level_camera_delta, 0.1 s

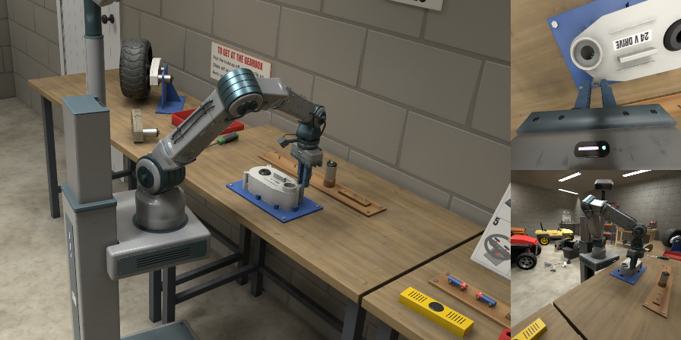R 208 806 1674, 0 100 0, -48 0 88, 18. Base. Camera 888, 3 42 91, 100 -7 0

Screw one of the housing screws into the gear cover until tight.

R499500500500512500482 B500500500
